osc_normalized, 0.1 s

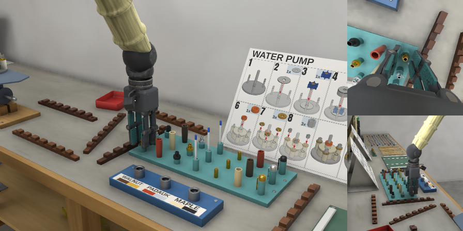R 793 -56 51, 0 0 -100, -17 98 0, 32. Base. Camera 185 -852 509, 63 69 -37, 74 -67 0

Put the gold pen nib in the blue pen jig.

[-0.002, -0.003, -0.001, 0.000, 0.000, 0.000, 1.00, 0.000, 0.000, 0.000]
